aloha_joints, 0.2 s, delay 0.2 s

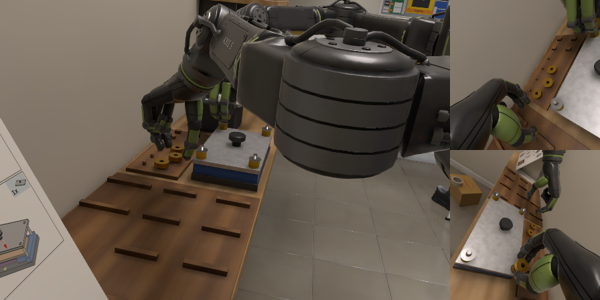R joints 94 53 -95 99 113 -53 -35, 483 -146 80, 2 5 -100, 27 96 5, 20, tips 15 27 124, 25 62 126, 6 63 125, -10 43 56, -22 42 51. L joints 87 40 -86 105 66 -63 39, 520 83 75, -1 1 -100, -86 52 1, 41, tips 15 -18 124, 24 -74 125, 6 -74 125, -10 -40 66, -22 -39 60. Torso joints 332. Base. Camera 330 717 327, 15 -92 -35, -98 -20 10
[1.517, 0.690, -1.493, 1.828, 1.159, -1.105, 0.676, 0.43, 0.015, -0.018, 0.124, 0.024, -0.074, 0.125, 0.006, -0.074, 0.125, -0.010, -0.040, 0.066, -0.022, -0.039, 0.060, 1.633, 0.917, -1.653, 1.733, 1.978, -0.928, -0.615, 0.21, 0.015, 0.027, 0.124, 0.025, 0.062, 0.126, 0.006, 0.063, 0.125, -0.010, 0.043, 0.056, -0.022, 0.042, 0.051, 0.332, 0.000, 0.000, 0.000]

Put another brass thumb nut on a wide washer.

[1.474, 0.501, -1.497, 1.592, 1.164, -1.035, 0.557, 0.36, 0.015, -0.024, 0.124, 0.024, -0.071, 0.125, 0.006, -0.069, 0.125, -0.010, -0.040, 0.066, -0.021, -0.039, 0.059, 1.633, 0.918, -1.653, 1.735, 1.978, -0.926, -0.615, 0.05, 0.015, 0.038, 0.121, 0.024, 0.057, 0.124, 0.006, 0.060, 0.124, -0.010, 0.043, 0.056, -0.021, 0.041, 0.051, 0.332, 0.000, 0.000, 0.000]
